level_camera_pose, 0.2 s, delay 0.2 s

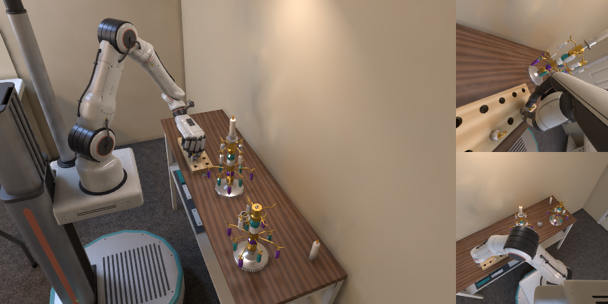R -140 883 1130, -12 97 -21, 77 -4 -63, 0, tips 29 51 176, 30 83 178, 7 57 91, -14 54 84, -30 53 77. Base. Camera 945, 2 60 80, 100 -3 0
R465721532488597479577496437000t500500500i500500500m500500500r500500500l500500500 B500500500

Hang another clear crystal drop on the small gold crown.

R465713531t500504499i500496499r500500499l501500500
